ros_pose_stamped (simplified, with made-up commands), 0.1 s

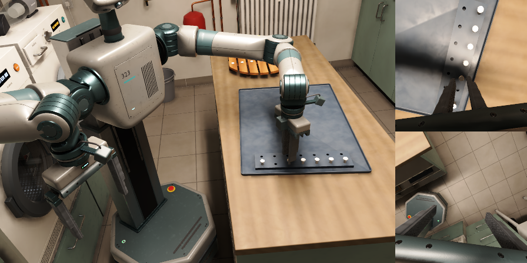R 403 -452 243, 0 0 -100, 0 -100 0, 128. L 639 105 57, 0 0 -100, 79 -61 0, 28. Base. Camera 901 -672 791, -51 62 -60, 82 56 -12
right_pose: {position: {x: 0.4026, y: -0.4517, z: 0.2426}, orientation: {x: -1.000, y: 0.000, z: 0.001, w: 0.001}}
right_gripper: {position: 0.1280}
left_pose: {position: {x: 0.6391, y: 0.1053, z: 0.0574}, orientation: {x: 0.898, y: 0.439, z: 0.000, w: 0.002}}
left_gripper: {position: 0.0285}
base: {forward: 0.0000, left: 0.0000, turn_left: 0.000}

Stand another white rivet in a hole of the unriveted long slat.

right_pose: {position: {x: 0.4027, y: -0.4518, z: 0.2426}, orientation: {x: -1.000, y: 0.000, z: 0.001, w: 0.001}}
left_pose: {position: {x: 0.6392, y: 0.1056, z: 0.0520}, orientation: {x: 0.898, y: 0.439, z: 0.000, w: 0.001}}
base: {forward: 0.0000, left: 0.0001, turn_left: 0.000}
